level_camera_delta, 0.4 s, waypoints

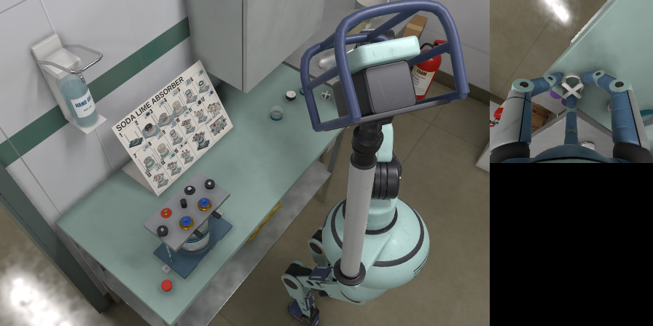R 444 1268 1254, 1 100 0, -92 0 40, 38, tips 0 -25 147, 24 14 146, -23 14 146. Base. Camera 1283, 0 80 60, 100 0 0

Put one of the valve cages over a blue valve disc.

R500502500500500501482t500505499i495497498m505497499 B500500500
